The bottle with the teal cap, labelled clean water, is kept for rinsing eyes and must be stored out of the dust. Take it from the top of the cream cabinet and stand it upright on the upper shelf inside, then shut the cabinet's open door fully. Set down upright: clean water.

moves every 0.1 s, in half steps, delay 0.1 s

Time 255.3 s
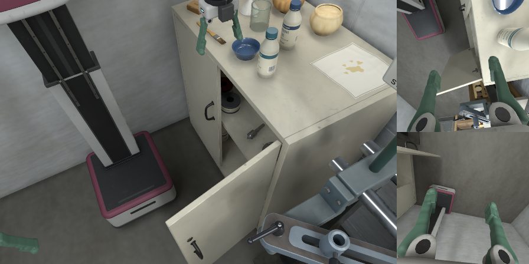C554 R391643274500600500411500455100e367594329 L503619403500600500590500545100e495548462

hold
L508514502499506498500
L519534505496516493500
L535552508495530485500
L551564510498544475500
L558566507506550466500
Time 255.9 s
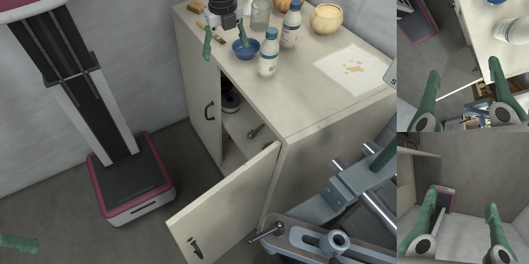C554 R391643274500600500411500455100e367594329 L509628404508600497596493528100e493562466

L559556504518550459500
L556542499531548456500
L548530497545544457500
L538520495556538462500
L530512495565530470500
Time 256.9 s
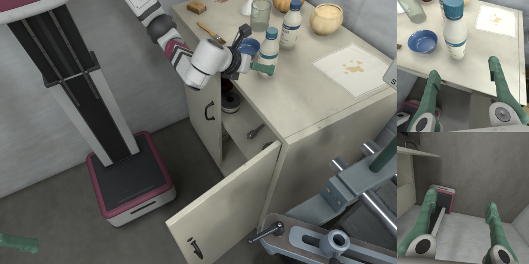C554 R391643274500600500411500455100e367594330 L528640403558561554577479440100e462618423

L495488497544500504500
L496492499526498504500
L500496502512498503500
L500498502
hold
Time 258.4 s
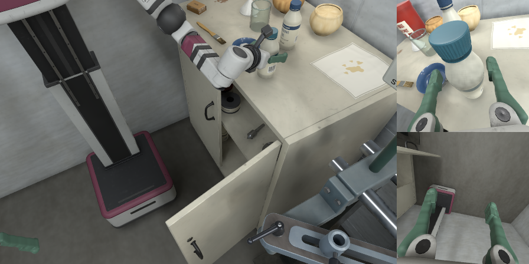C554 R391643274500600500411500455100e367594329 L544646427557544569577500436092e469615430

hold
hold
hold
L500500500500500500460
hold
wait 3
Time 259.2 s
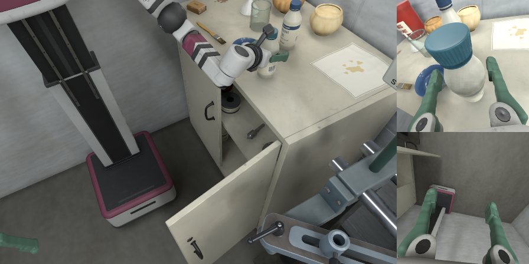C554 R391643274500600500411500455100e367594329 L545646428557544569577500436089e470614431

hold
hold
hold
hold
hold
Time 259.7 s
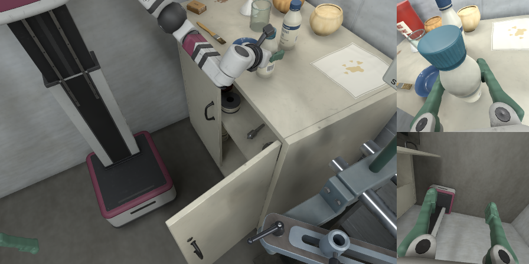C554 R391643274500600500411500455100e367594329 L545646428557544569577500436056e470614431

L498494500500500500495
L498484500
L484470488
L457464465
L432470447
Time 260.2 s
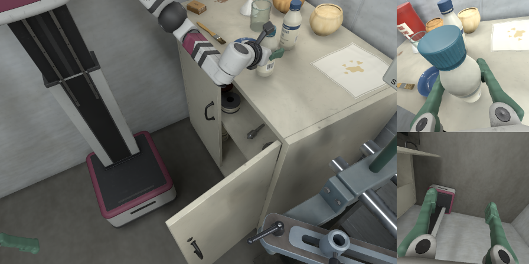C554 R391643274500600500411500455100e367594329 L543643427557544569577500436056e469614432

L421484436
L414494439
L406498447
L402500461
L404500471502500500500
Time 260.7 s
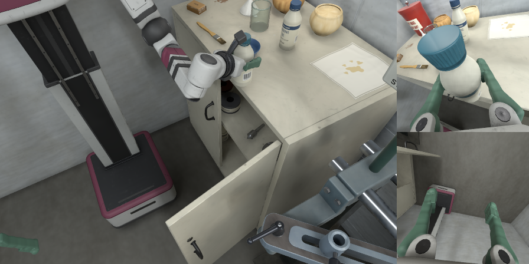C554 R391644273500600500411500455100e367594329 L522639411558544569577500436056e456620422

L420500481
L443498489500500500500
L469500493
hold
L500500500
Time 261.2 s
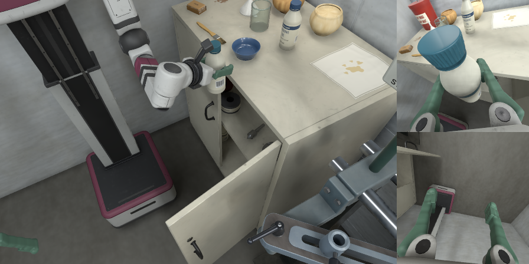C554 R391643274500600500411500455100e367594329 L503639406558544569577500436056e441624419

hold
hold
L498500500
R498506500e500508500 L498506500e500508500
R498516500e500518500 L498514500e500516500
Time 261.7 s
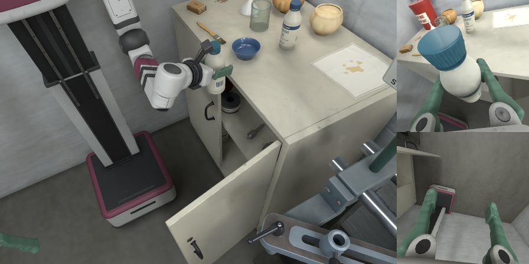C554 R391643274500600500411500455100e367594329 L503639406558544569577500436056e441624418

R500524500e500524500 L500522500e500524500
R500530500e500532500 L500528500e500530500
R500538500e500538500 L498536500e500538500
R500544500e500542500 L498542500e498542500
R500550500e500544500 L500548500e498542500
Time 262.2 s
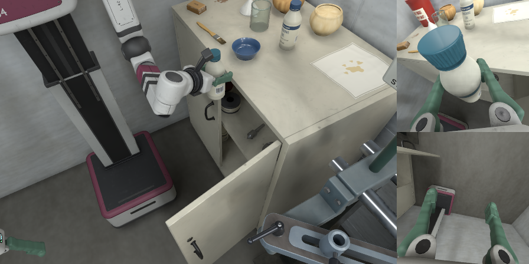C554 R391651274500600500411500455100e367601329 L503647406558544569577500436056e440631418

R500550500e500542502 L500550500e500542500
R500542502e500542500 L500542500e500540500
R498538501e500540500 L498538500e500540500
R498538500e500540500 L498536500e500540500
R498540500e500540500 L498538500e500540500
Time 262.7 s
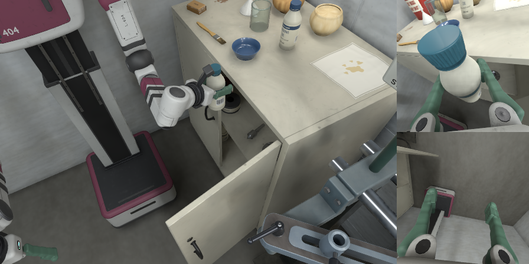C554 R391664274500600500411500455100e367613330 L503660406558544569577500436056e440643419

R500540500e500540500 L498540500e500540500
R500540500e500540500 L500538500e500540500
R500540500e500540500 L500540500e500540500
R500538500e500540500 L500538500e500540500
R500536500e500540500 L498536500e500540500
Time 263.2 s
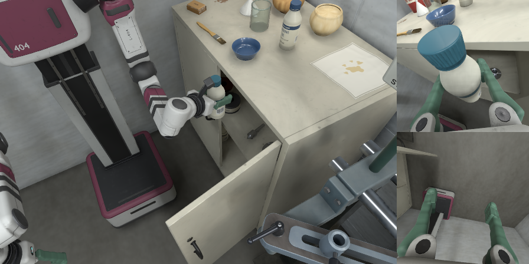C554 R391675274500600500411500455100e367624330 L503671406558544569577500436056e440654418

R498540500e500540500 L498538500e500540500
R498540500e500540500 L500538500e500540500
R500538502e500540500 L500536500e500540500
R500540500e500540500 L498538501e500540500
R500540500e500540500 L498538501e500540500
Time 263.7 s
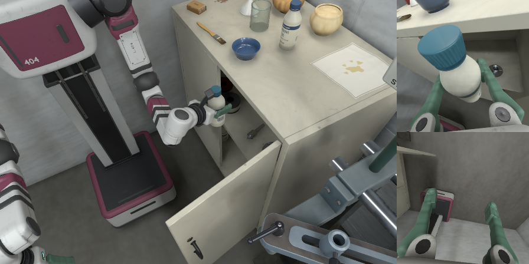C554 R391686274500600500411500455100e367635330 L503682406558544569577500436056e440665418

R498540500e500540500 L500540500e500540500
R500538500e500540500 L500538500e500540500
R500542502e500542500 L500540500e500540500
R500538502e500542500 L498538500e500540500
R498538500e500540500 L498538500e500540500
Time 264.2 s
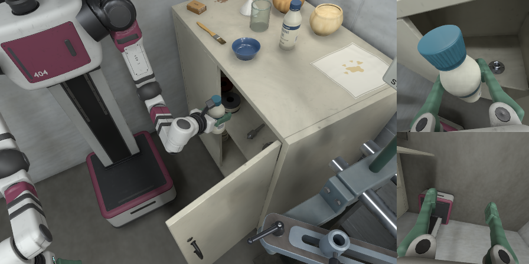C554 R391698274500600500411500455100e367647330 L503694406558544569577500436056e440676419

R498538500e500540500 L500538500e500540500
R500540500e500540500 L500538500e500540500
R500542500e500540500 L500538500e500540500
R500540500e500540500 L498538500e500540500
R500538500e500540500 L498538500e500540500
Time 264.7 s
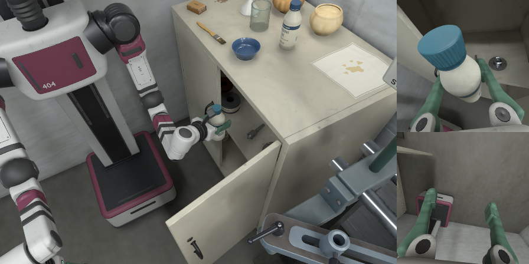C554 R391709274500600500411500455100e367658330 L503705406558544569577500436056e440688419

R500536500e500540500 L500536500e500540500
R500532500e500540500 L500532500e502540500
R500526500e498538500 L500524500e502538499
R498518500e498526500 L500516500e500524500
R498510501e500510500 L498508500e500510500
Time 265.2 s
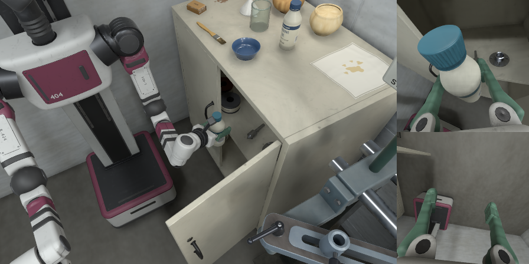C554 R391719274500600500411500455100e367669329 L503715406558544569577500436056e440699418

hold
hold
L500500500
hold
R500500500
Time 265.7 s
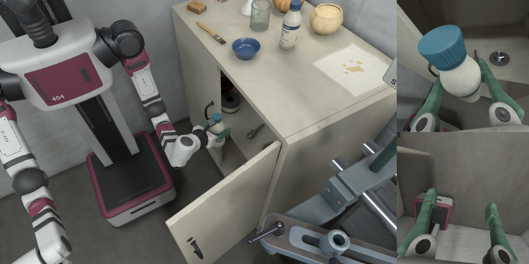C554 R391720274500600500411500455100e367670330 L503716406558544569577500436056e440700418

L503508507
L509526521
L518544535
L526558547
L528568554
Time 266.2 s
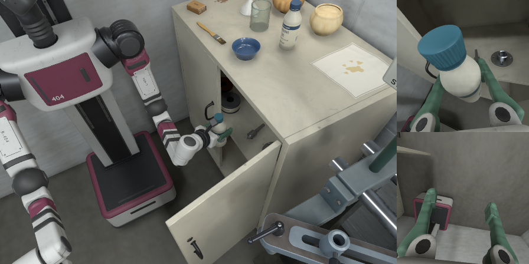C554 R391720274500600500411500455100e367670330 L506721410558543569577500436056e441700422

L530570556
L534562557
L541550563
L548536567
L556524569
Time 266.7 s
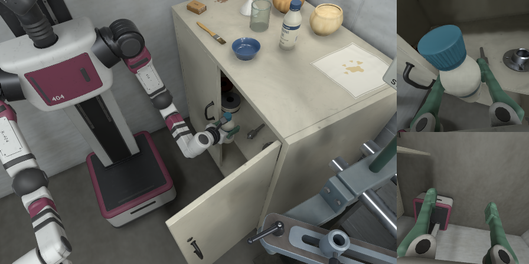C554 R391720274500600500411500455100e367670330 L515739427558543569577500436056e446700433

L554518566
L548516559
L538514546
L524512528
L511508513
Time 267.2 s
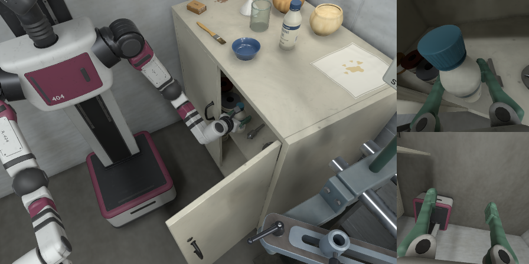C554 R391720274500600500411500455100e367670330 L529745444558543569577500436056e455697441

L503502505
hold
hold
hold
L500500498
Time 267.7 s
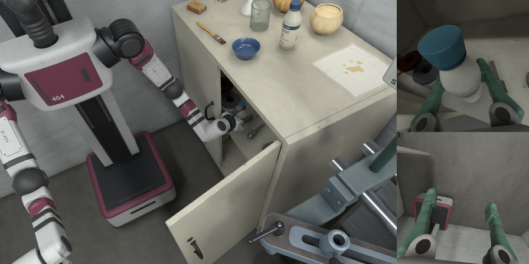C554 R391720274500600500411500455100e367670330 L531746446558544569576500436056e456696441

L500504498
L499508498
L498508500
L498508500
L498508500
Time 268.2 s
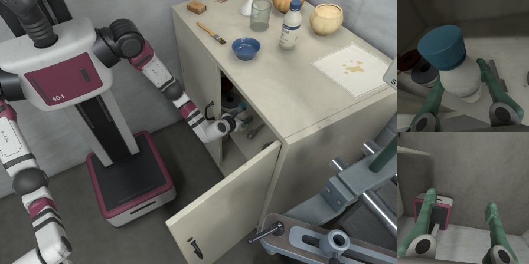C554 R391720274500600500411500455100e367670330 L531748445558543569576500436056e457696440

L498508500
L500498500
hold
hold
hold
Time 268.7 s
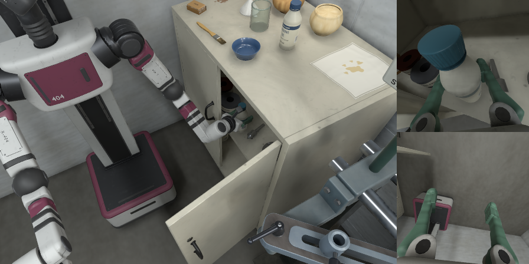C554 R391720274500600500411500455100e367670330 L531748445558544569576500436056e457696440

hold
hold
L500500498500500500526
hold
L498500500
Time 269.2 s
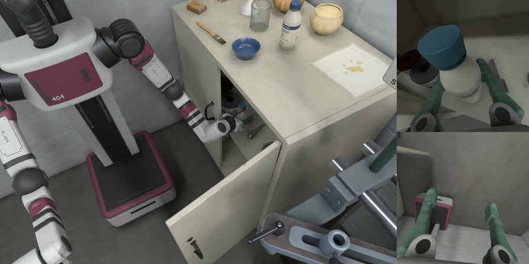C554 R391720274500600500411500455100e367670330 L531748445558543569576500436056e457696440

hold
hold
hold
hold
hold
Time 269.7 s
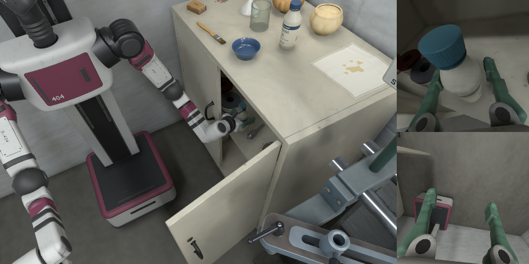C554 R391720274500600500411500455100e367670330 L531748445558544569576500436082e457696440

L495498495
L481494477
L465490459
L449484439
L439478426
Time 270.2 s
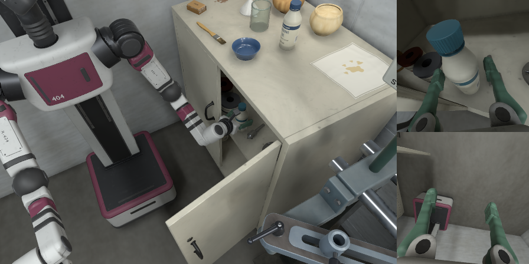C554 R391720274500600500411500455100e367670330 L527747440558544569576500436082e454698438

L436474423
L435472425
L435468425
L443470429
L456476442496500499500
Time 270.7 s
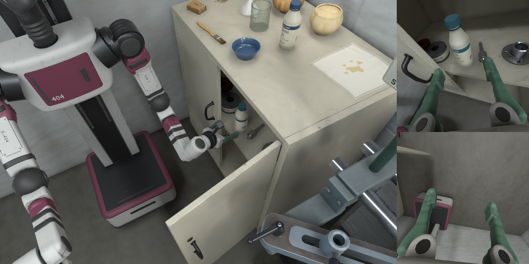C554 R391720274500600500411500455100e367670330 L509739419558544569576500435082e442701428

L474482461
L490492483498498500500
hold
hold
hold
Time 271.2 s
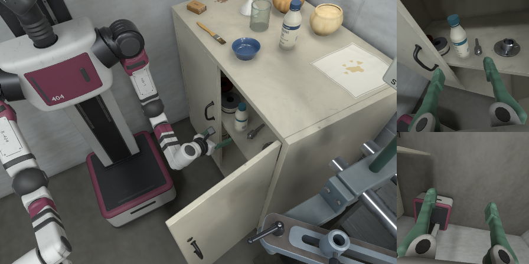C554 R391720274500600500411500455100e367670330 L502736410558545568577498436082e438701422

R500498500 L500498500
R500488500e500488500 L500488500e498488501
R500474500e500474500 L500474500e498474501
R500460500e500464500 L500462502e498464501
R500452502e500460500 L498452501e498460501
R500450500e498458500 L500450500e500458502
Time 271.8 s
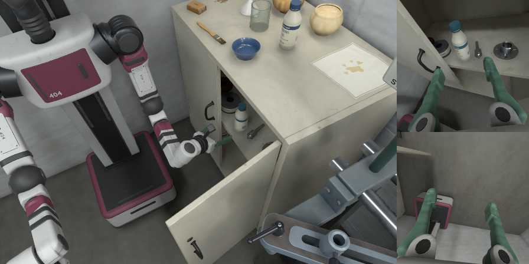C554 R391714274500600500411500455100e367665329 L503730410558545568577498436082e438696422

R498456500e500458500 L500456500e500460500
R500460500e500460500 L500462500e500460500
R500464500e500460500 L500462500e500460500
R500462500e500460500 L500460500e500460500
R500458500e500460500 L500460500e500460500
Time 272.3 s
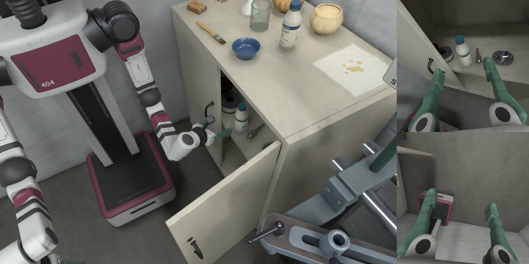C554 R391702274500600500411500455100e367654329 L502718410558545568577498436082e438685422

R500460502e500462500 L500462500e500460500
R500462502e500462500 L500462500e500460500
R500466500e500462500 L500466500e500460500
R500476500e500462502 L500474500e500462498
R500490500
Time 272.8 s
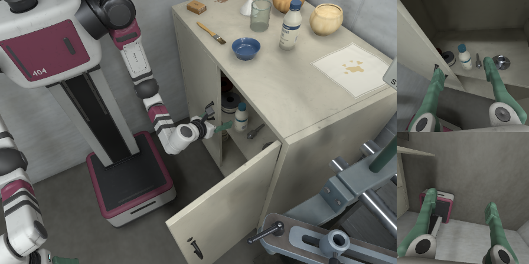C554 R391691274500600500411500455100e367643329 L502707410558545568577498436082e438674422

hold
hold
hold
hold
L490484473490500498460
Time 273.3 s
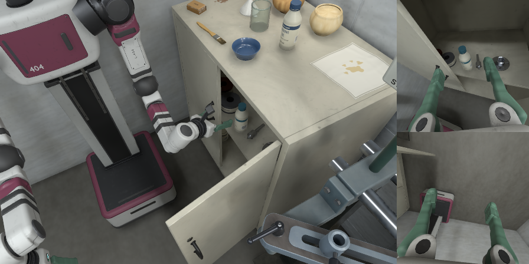C554 R391690274500600500411500455100e367640330 L502706410558545568577498436082e438671422

L481468440476498496460
L484452412466498494460
L490442395463500493500
L498436388461502493460
L505434390461504493460
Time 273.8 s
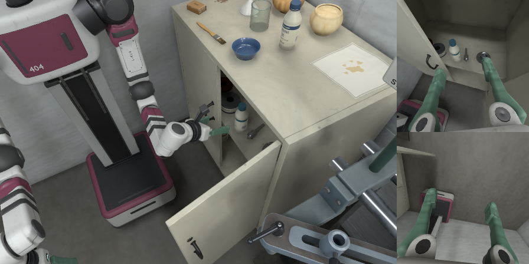C554 R391690274500600500411500455100e367640330 L499696392559558556577480439072e435669412

L507432391460506495460
L509430391460508495460
L511430392462508495460
L514432390464508498463
L514432390465506502500
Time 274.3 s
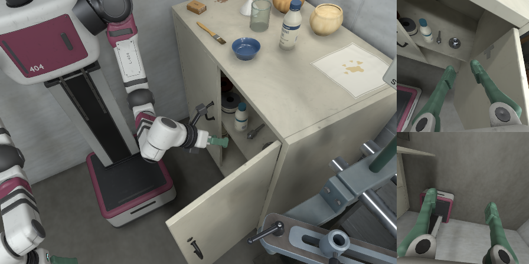C554 R391690274500600500411500455100e367640330 L501677362565570528572454448028e439662395

L512434390466506506500
L508440387468506513500
L507450384469504519500
L506476380468500530500
L502508379468498540500
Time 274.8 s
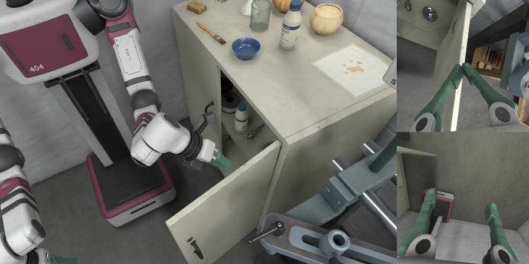C554 R391690274500600500411500455100e367640330 L504660330559581502574446460000e449646376

L493550391467496546500
L482582411466494549500
L467594441464492547500
L456586469468492542500
L452558503479494528500
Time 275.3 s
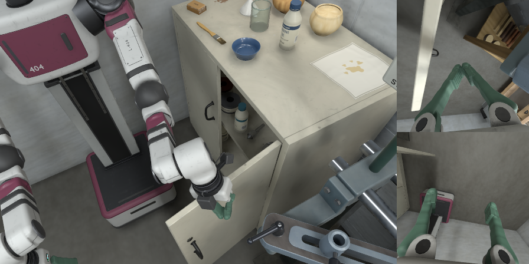C554 R391690274500600500411500455100e367640330 L500674303523594477593472478000e458631369

L449526533488496516500
L447510551493498511500
L446506563494500509500
L447504576492502506500
L447504584492502506500
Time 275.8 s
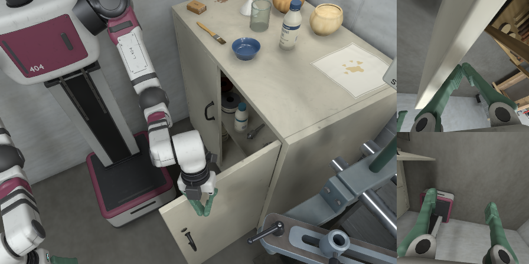C554 R391690274500600500411500455100e367640329 L487681312509593465598485484000e453649382

L454504592491502502500
L461504596492504498500
L470504600493506496500
L480504600494506492500
L490506602497504487500
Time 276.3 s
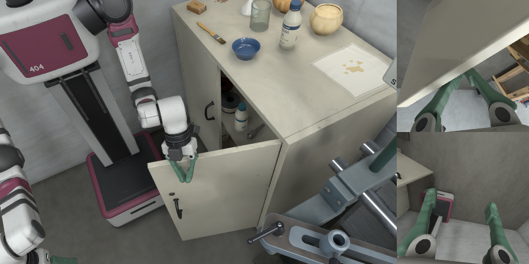C554 R391690274500600500411500455100e367640329 L475681336507589455597483483000e440665402

L500506603502504482500
L510506605509502478500
L519506603514500475500
L527508603522498474500
L533508602529494474500
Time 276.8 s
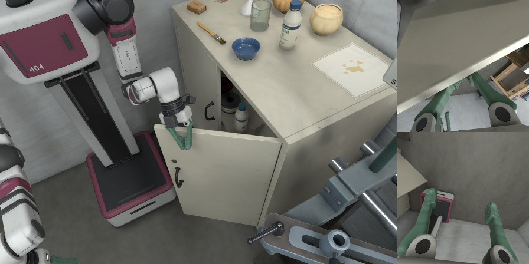C554 R391690274500600500411500455100e367640329 L475682364522588457592467479000e427671420

L540510602533490475500
L544508601535488475500
L547506597535490475500
L550504592532490477500
L552502584530492478500
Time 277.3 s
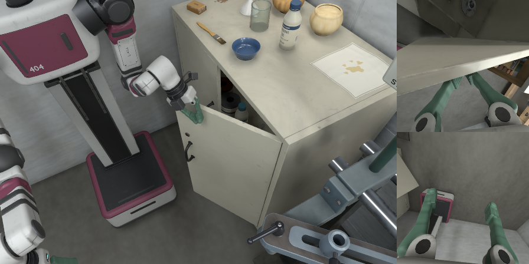C554 R391690274500600500411500455100e367640329 L486683391545588485584453475000e426672432

L552502576527494480500
L553500564525494483500
L551498555522494485500
L547498544518496486500
L543500535515498487500
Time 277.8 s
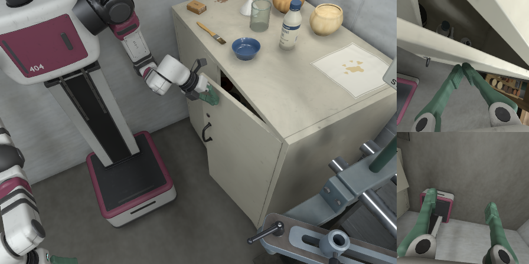C554 R391690274500600500411500455100e367640329 L500684411560580509577445467000e436670448

L531500526510500492500
L519498517507500496500
L509498506
hold
L500500500
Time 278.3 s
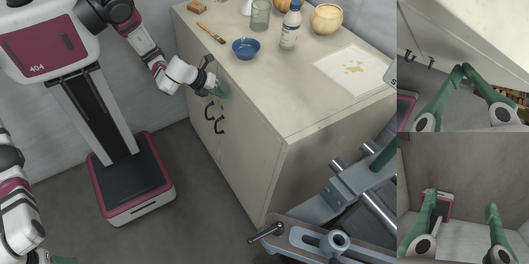C554 R391690274500600500411500455100e367640330 L508683417565574516574444463000e442667454

hold
L498500500500500500540
L490496491500500500540
L480490481500500500540
L469484468500500498540
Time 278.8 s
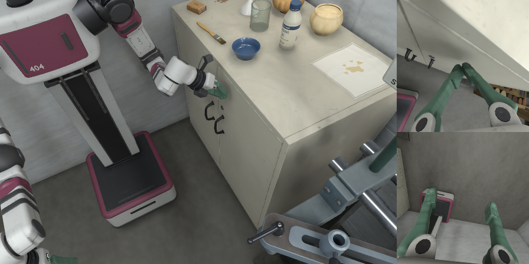C554 R391690274500600500411500455100e367640330 L506683416565574516574444463001e441668453

L462480460500500498540
L461476456500500500540
L465472455500500500540
L471472456500500500540
L477472460500500500540
